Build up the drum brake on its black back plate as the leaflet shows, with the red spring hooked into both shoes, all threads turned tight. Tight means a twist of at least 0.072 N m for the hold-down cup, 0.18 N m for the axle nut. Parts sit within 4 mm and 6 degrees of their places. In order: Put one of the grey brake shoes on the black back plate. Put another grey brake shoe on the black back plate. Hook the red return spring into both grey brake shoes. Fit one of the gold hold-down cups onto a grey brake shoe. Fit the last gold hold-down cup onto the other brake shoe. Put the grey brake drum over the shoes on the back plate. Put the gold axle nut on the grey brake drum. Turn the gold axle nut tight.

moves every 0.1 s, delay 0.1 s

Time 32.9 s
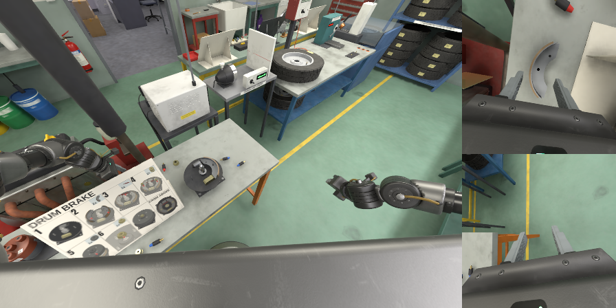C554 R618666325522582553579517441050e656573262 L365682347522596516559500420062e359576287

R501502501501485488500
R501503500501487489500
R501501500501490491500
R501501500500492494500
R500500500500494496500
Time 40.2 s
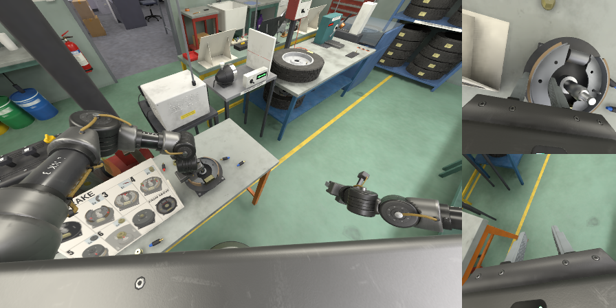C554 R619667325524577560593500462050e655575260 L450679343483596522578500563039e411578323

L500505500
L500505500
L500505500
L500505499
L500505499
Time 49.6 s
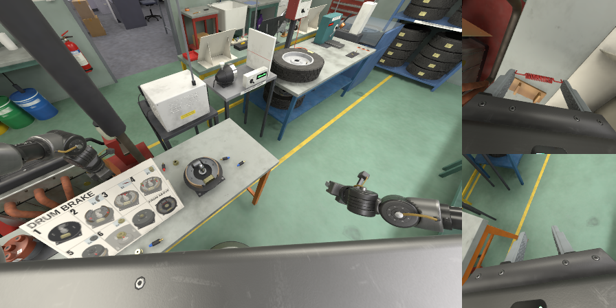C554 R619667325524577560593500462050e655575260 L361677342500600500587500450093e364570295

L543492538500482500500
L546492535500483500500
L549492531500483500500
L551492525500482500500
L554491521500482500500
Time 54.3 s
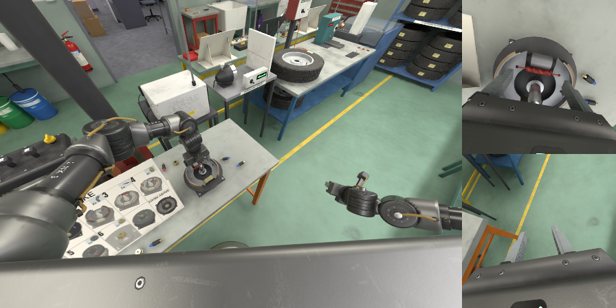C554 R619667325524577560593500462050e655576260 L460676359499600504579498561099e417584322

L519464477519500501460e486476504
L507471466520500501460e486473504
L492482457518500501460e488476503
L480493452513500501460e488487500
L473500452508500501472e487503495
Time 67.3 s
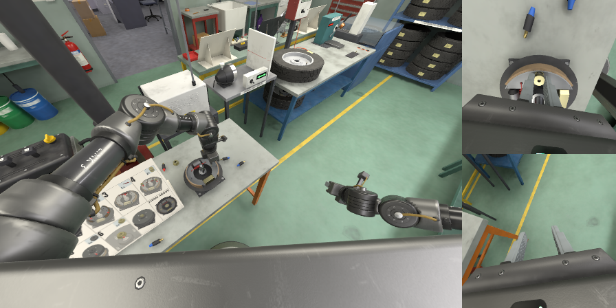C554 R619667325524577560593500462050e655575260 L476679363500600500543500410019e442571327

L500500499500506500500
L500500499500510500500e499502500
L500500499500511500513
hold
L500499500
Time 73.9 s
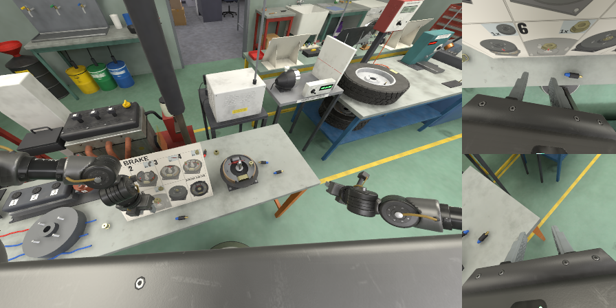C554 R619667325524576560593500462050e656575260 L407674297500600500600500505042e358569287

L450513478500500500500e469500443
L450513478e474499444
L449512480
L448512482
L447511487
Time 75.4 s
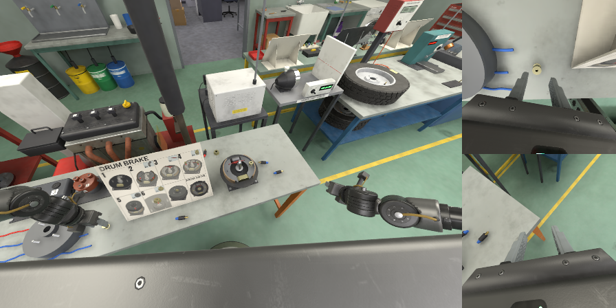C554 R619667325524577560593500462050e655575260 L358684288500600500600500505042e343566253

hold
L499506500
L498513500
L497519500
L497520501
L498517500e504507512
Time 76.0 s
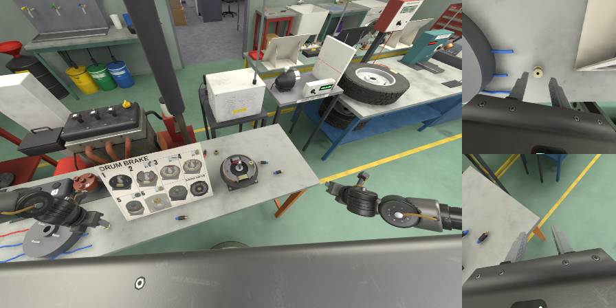C554 R619667325524577560593500462050e655575260 L357690288500600500600500505042e344569256

L500512500
L500507501
L500504500
hold
hold
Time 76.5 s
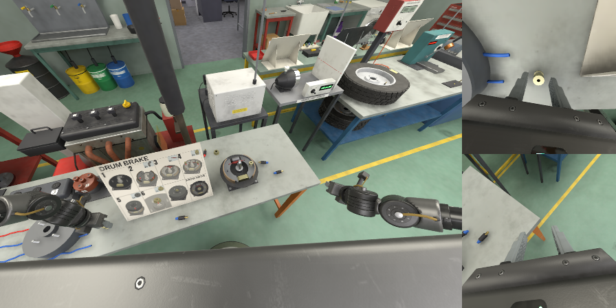C554 R619667325524577560593500462050e655575260 L356694289500600500600500505042e345571259

L500500500500500500466
hold
hold
hold
hold
hold
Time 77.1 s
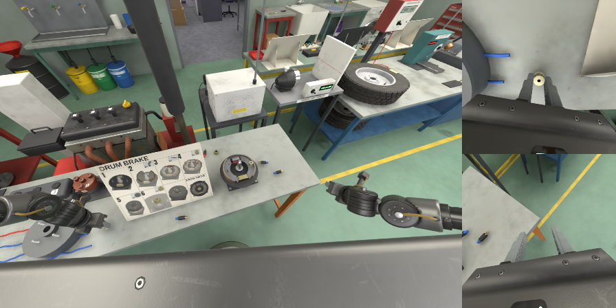C554 R619667325524577560593500462050e655575260 L356695289500600500600500505021e345571259

hold
hold
L500494500
L500485500
L500474499500499500500
L501465499
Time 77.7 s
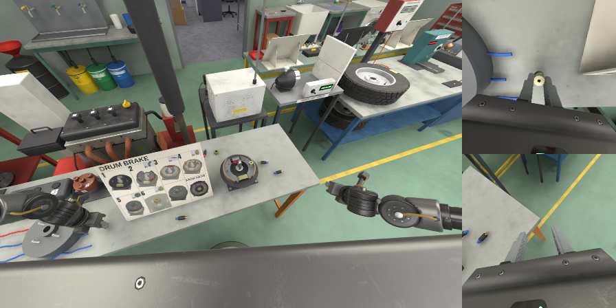C554 R619667325524577560593500462050e656575260 L357689288500600500600500505020e344568256

L505456501500498500500
L511450503
L524455506499498500500
L538465509499498500500
L548475512499498500500
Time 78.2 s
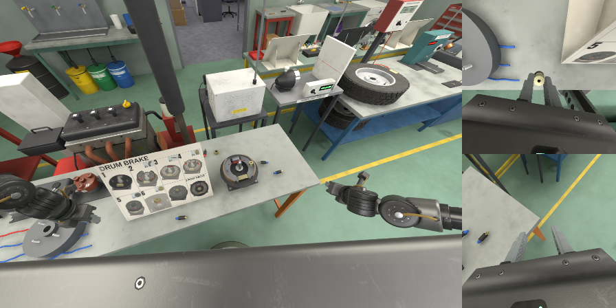C554 R619667325524576560593500462050e656575260 L365668291500600500600500509020e342560249

L552482514499498500500
L554488514500498500500e510501543
L555490514500498500500
L555491513500498499500
L555492514500497499500
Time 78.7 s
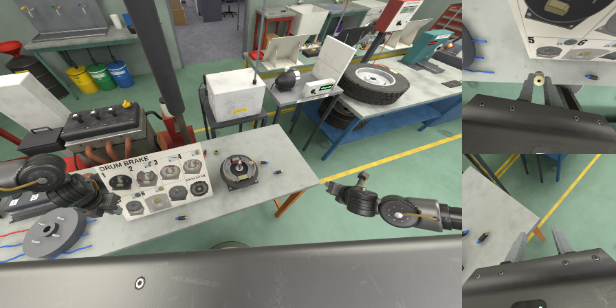C554 R619667325524576560593500462050e655575260 L389661296499600500599501512020e345561264

L554493515
L555493517499498500500
L555493519499498500500e539500560
L553493520500497500500e543499555
L551493521e545499549
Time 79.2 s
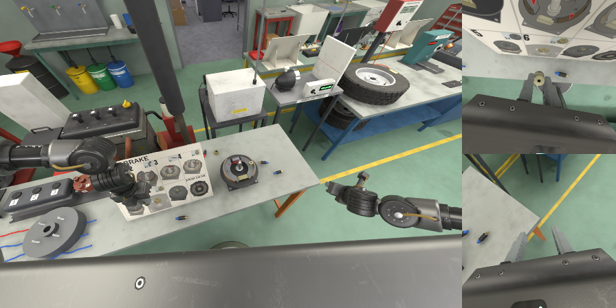C554 R619667325524577560593500462050e655575260 L419658306500600500599500516020e365563298

L552493522500498500500e547497546
L551493524500498500500e551487544
L551493526500498500500e552485539
L550492528500498500500e550489532
L549493528500497499500e547493525
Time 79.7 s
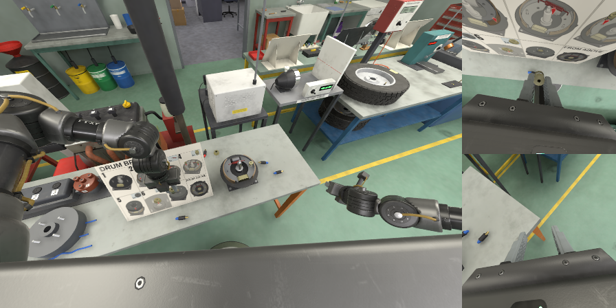C554 R619667325524577560593500462050e655575260 L445654318499600500598501520020e391559318

L548493529
L547493530500498500500
L546494530500498500500
L547493532501497500500
L548495532
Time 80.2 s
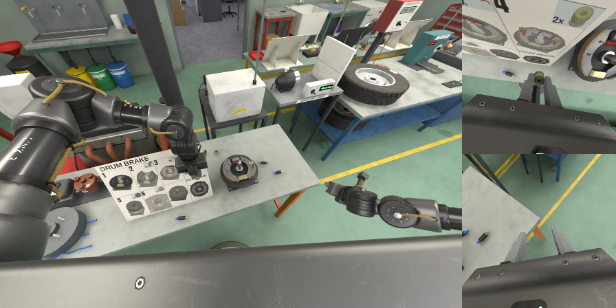C554 R619668325524577560593500462050e655576260 L469651333500600499597500524020e414557327

L547498532501498500500
L546503531500498499500
L544510530500498499500
L539523527501498500500
L532533523501498500500
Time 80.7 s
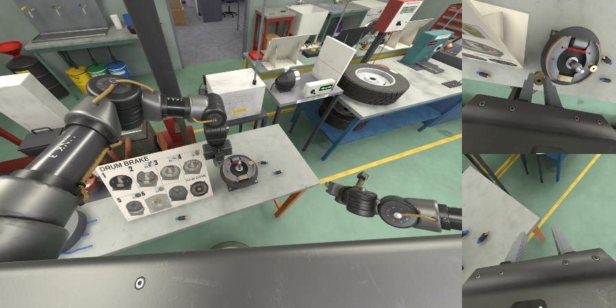C554 R619668325524577560593500462050e655576260 L491655348500600499596500528020e440561329

L521537515501498500500
L511535508501498500500
L502528503
L499521501
L498513500
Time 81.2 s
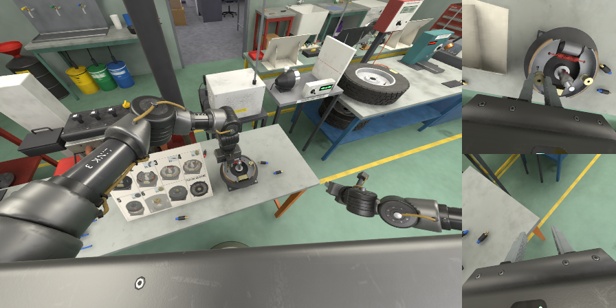C554 R619668325524577560593500462050e655576260 L497670353500600500595500530020e451572326

L499507500
L500503500500499500500
hold
hold
hold
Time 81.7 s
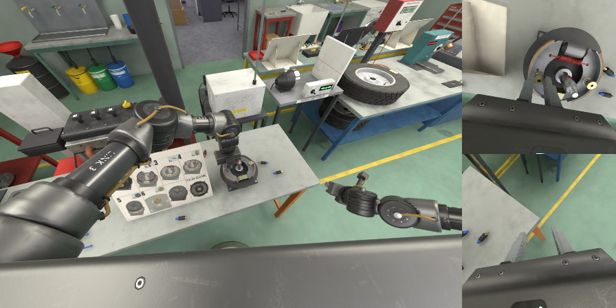C554 R619668325524577560593500462050e655576260 L497672353500600500595500531020e451573326

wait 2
L498502500
L497504499
L497505499
L498505500
L498506501
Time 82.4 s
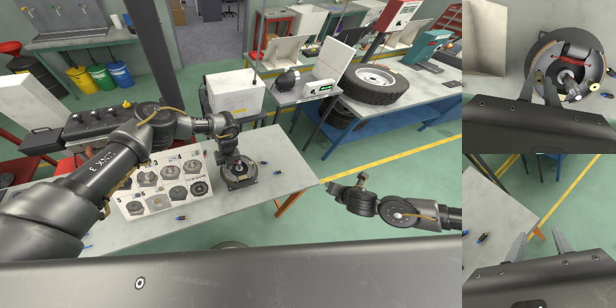C554 R619668325524577560593500462050e655576260 L496674352500600500595500531020e451575326

L499506500
L500506499
L500506499
L500506500
L500506500
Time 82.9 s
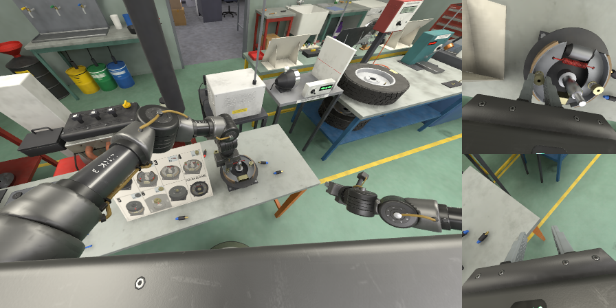C554 R619668325524577560593500462050e655576260 L496677352500600500595500531020e452577325

L500506500
L500505500
hold
hold
hold
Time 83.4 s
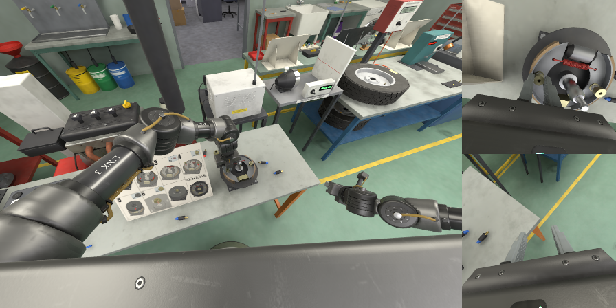C554 R619668325524576560593500462050e655576260 L496679353500600500595500531020e452578325

L499502499500518500500
L499502499500535500500
L499502499500544500500
L500501499500545500500
L500501499500546500500e503493502
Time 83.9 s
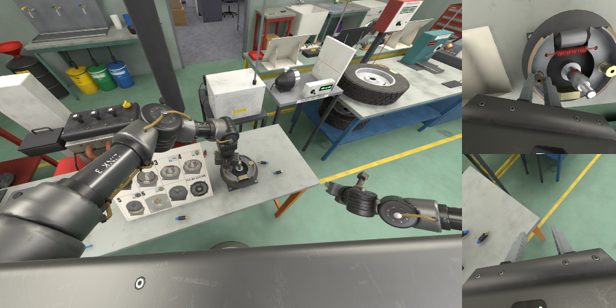C554 R619668325524576560593500462050e655576260 L496679353500600500597500478019e454574325

L500501499500545500500
L500501499499546500500e501500500
L500501499499544500500e500504499
L500501499500539500500
L500501499500533500500e501500500
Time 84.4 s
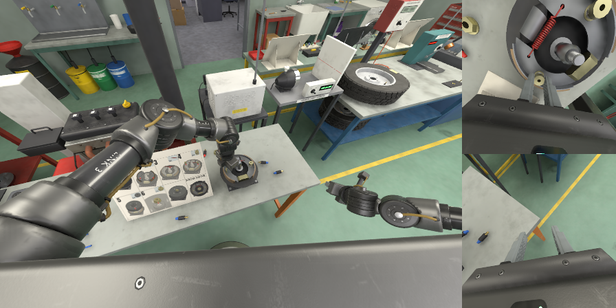C554 R619667325524577560593500462050e655575260 L496678353500600500555500417019e454573325

L500501499500526500500
L500501499500521500500e500502500
L500501499500518500500
L500501499500517500500e500502500
L500501499500517500500
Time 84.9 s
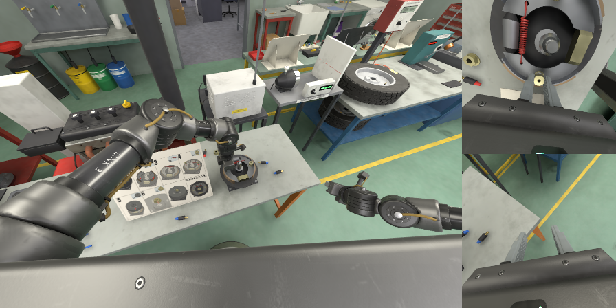C554 R619667325524577560593500462050e655575260 L496678353500600500520500402019e454572326

L500500499500517500500e501502501
L500500499500517500500
L500500499500517500500e500502500
L500500499500518500500
L500500499499518500500
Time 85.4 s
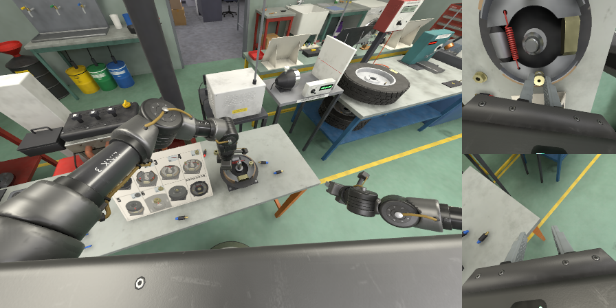C554 R619667325524577560593500462050e655575260 L496679353500600501491501400019e454573325

L500500500500497500500
hold
hold
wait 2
L499500500500502500500
L499500500500506500500
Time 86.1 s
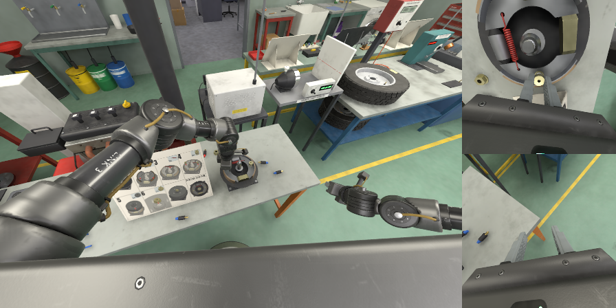C554 R619667325524577560593500462050e655575260 L496679353500600500493500400019e454573326

L499500500500510500500
L500500500500510500513
L500500499500508500500
hold
hold
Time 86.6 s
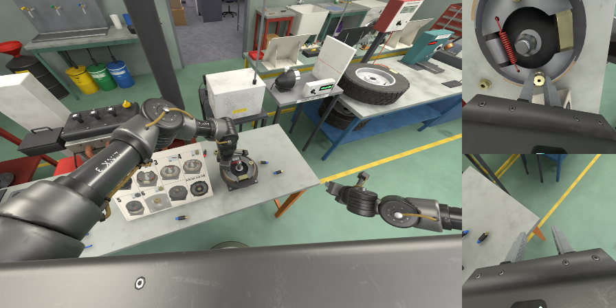C554 R619667325524577560593500462050e655575260 L496679353500600500482500402020e454572326

hold
hold
hold
hold
hold
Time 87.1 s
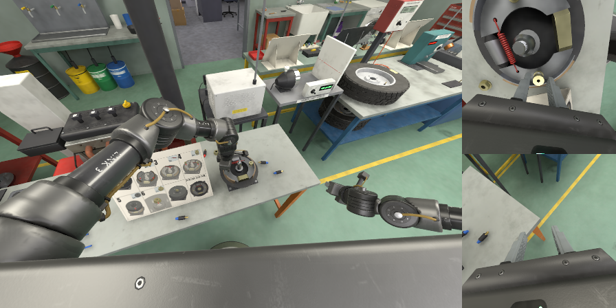C554 R619667325524577560593500462050e655575260 L496679353500600500480500402032e454572326

hold
L500493501
L499485501501499500500
L499474504502494501500
L499466508504489501500
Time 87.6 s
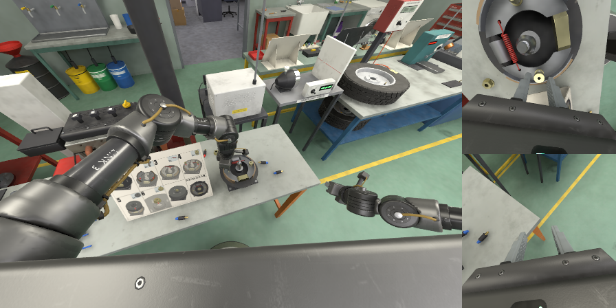C554 R619667325524577560593500462050e655575260 L496673353500600502483502402032e453568327

L500456512506485501500
L499451513507483502500
L499448513507482501500
L499447514507481501500
L499446514508481500500
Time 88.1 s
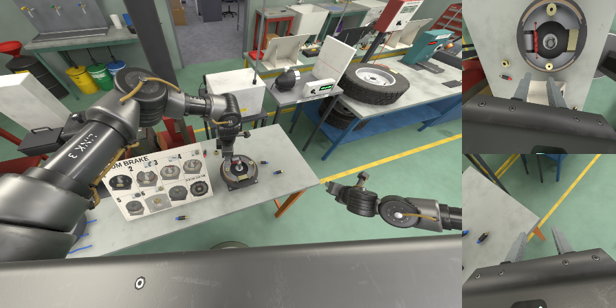C554 R619667325524577560593500462050e655575260 L496649360496599513512513402032e449552328

L499447514508482500500
L499447514508482499500e502461496
L499447514508482499500e506457493
L498446513508482499500e506457491
L496446513508482498500e504456489
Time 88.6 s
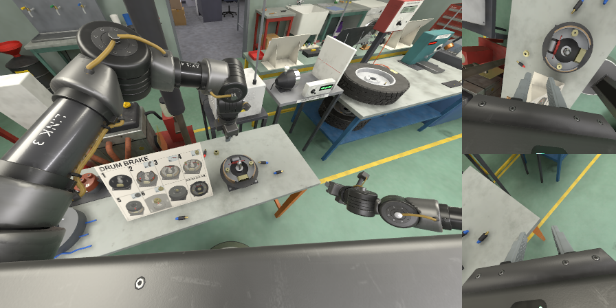C554 R619667325524577560593500462050e655575260 L495625366492597524539525412032e450536327

R500499500 L489448513509482498500e498457488
L481451512509482497500e491458487
L469459508509482497500e480463488
L459466506509483496500e468470490
L451478503510483496500
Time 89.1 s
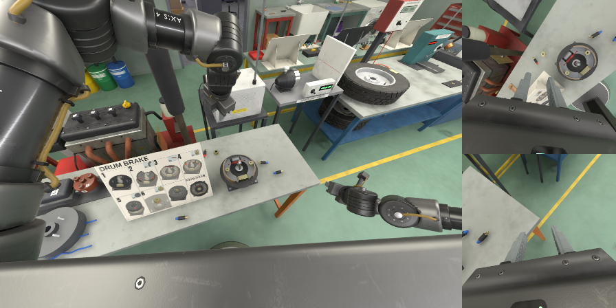C554 R619667325524577560593500462050e655575260 L484599372487592537568535436032e442513320

L447489500510483495500
L446499497510483495500
L446504496509483494500
L446508495509484494500
L445509495509484494500e455504493
